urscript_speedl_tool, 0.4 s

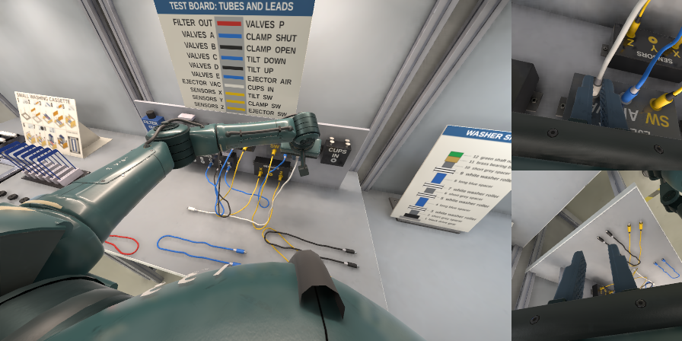R 482 308 31, -28 92 28, -69 1 -73, 28. L 148 391 464, 15 85 51, -96 1 27, 10. Base. Head 15 45. Camera 591, 0 70 71, 100 0 0

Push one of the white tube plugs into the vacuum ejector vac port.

speedl(in_tool([0.000, 0.000, 0.000, 0.00, 0.00, 0.00]), a=5) # right
rq_move(189) # right
speedl(in_tool([0.041, -0.019, -0.030, 0.01, 0.04, 0.03]), a=5) # left
rq_move(189) # left
set_base([0.001, 0.000, 0.000])
set_head([0.00, 0.00])
